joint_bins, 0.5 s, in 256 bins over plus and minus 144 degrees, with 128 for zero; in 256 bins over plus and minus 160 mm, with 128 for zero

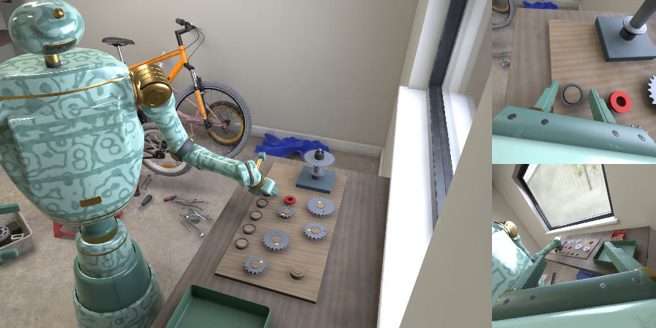R joints 22 48 -13 114 -73 73 -70, 401 -153 351, 7 99 -7, 98 -9 -19, 110. L joints -17 15 34 109 23 -124 -53, 142 594 34, -35 59 -73, 88 47 -4, 57. Torso joints 438. Base. Camera 1153 25 919, -75 35 -56, 43 90 0

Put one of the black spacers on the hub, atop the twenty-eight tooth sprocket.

128 128 128 128 128 128 128 255 128 128 128 128 128 128 128 70 128 128 128 128
